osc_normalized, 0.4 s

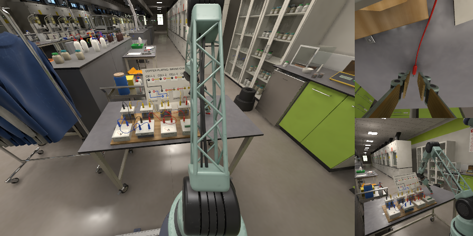R 328 -703 53, -47 -19 -86, 38 -93 0, 26. Base. Camera 31 142 645, 46 -62 -63, -80 -60 0

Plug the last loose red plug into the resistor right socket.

[0.002, 0.000, -0.117, 0.014, -0.012, -0.009, 0.71, 0.000, 0.000, 0.000]
